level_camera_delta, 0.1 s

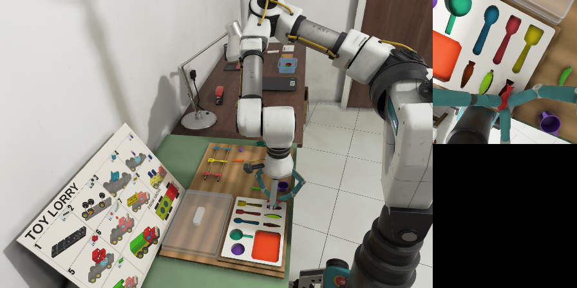R 115 671 597, 0 100 0, 33 0 95, 10, tips 0 -12 167, 10 6 167, -10 6 167. Camera 699, -5 58 81, 100 9 0

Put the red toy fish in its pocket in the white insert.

R500503500500501500490t500502499i500498499m502498499
